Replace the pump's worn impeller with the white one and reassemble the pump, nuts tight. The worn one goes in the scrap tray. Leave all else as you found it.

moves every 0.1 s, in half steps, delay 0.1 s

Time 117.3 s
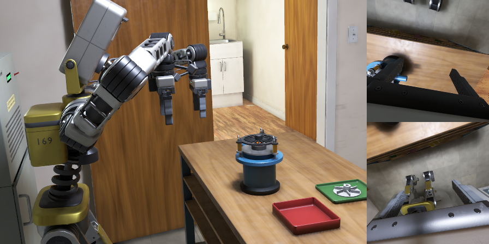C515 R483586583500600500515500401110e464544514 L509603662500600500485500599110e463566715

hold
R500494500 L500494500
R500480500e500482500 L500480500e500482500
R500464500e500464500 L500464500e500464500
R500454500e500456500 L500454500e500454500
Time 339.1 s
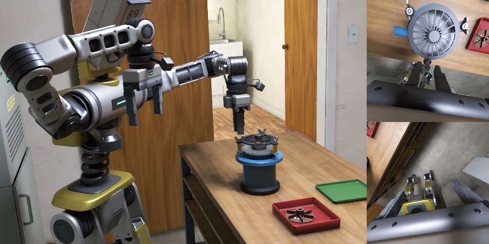C515 R472574539500600500455500411110e417532493 L539612621500600500517500401030e525564692

L500534502
L500526500
L500514500500502500470
L500506500
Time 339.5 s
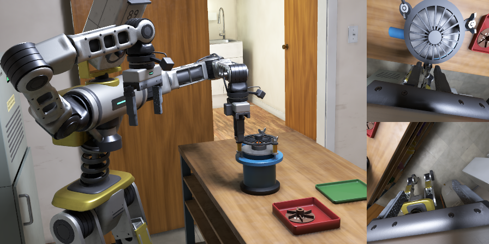C515 R472574539500600500455500411110e417532493 L539618621500600500515500401030e525567692

hold
hold
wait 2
L500500500500530498500e500496498
L500500500500562498500
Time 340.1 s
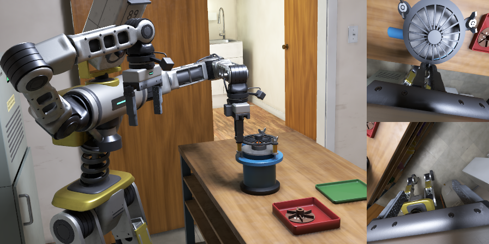C515 R472574538500600500455500411110e417532493 L539618621500600500514500401013e525567692

L500500500500586500500
L500500500500598500500
L500500500500602500500e500500498
L500500500500602500500
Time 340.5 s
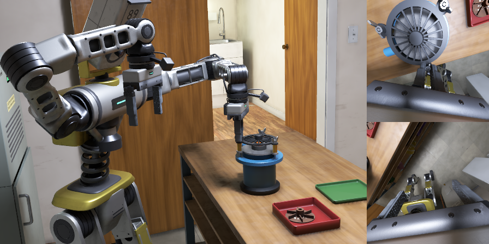C515 R472575538500600500455500411110e417532493 L539618621500600500457500410013e526567692

L500500500500602500500
L500500500500602500500
L500500500500604500500e500498498
L500502500502604500500
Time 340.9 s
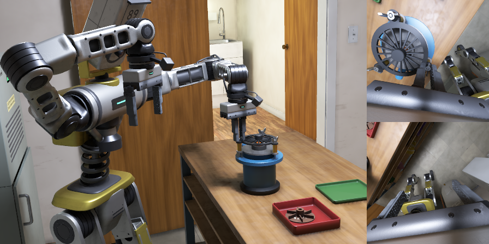C515 R472574539500600500455500411110e417532493 L539618621500600500407500464013e526568692

L500504500500604500500
L500504500500604500500
L500504500500604500500
L500504500500606500500e500500498
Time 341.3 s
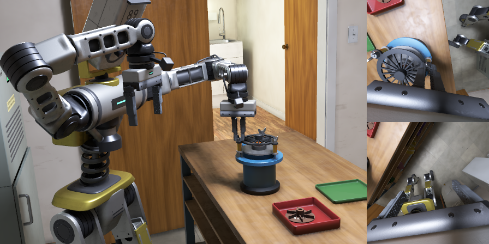C515 R472574539500600500455500411110e417532493 L539618621500600500408500538012e526568692

L500504500500608500500
L500504500500600500500
L500504500500566500500
hold
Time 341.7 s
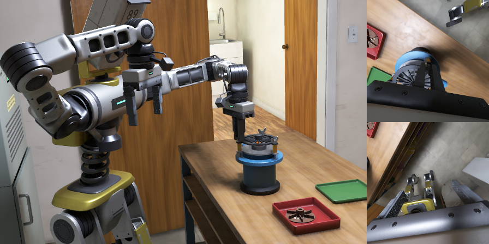C515 R472574539500600500455500411110e417532493 L539618621500600500457500590013e526568692

hold
hold
L500504500500508500517
hold
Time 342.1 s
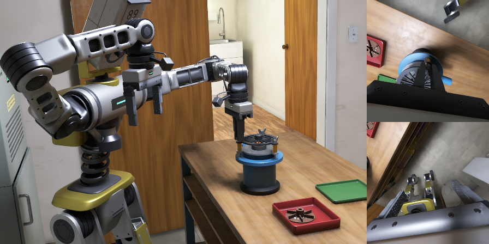C515 R472574538500600500455500411110e417532493 L539618621500600500466500594013e526569692

hold
hold
hold
hold
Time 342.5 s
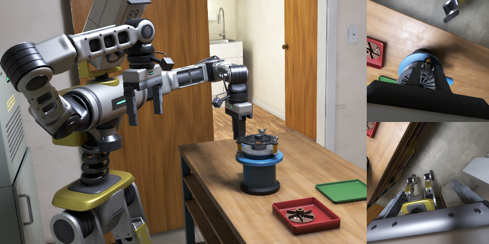C515 R472574539500600500455500411110e417532493 L539618621500600500469500595030e526569692

L500494500
L500488500
L500476500
L498462500500500500540
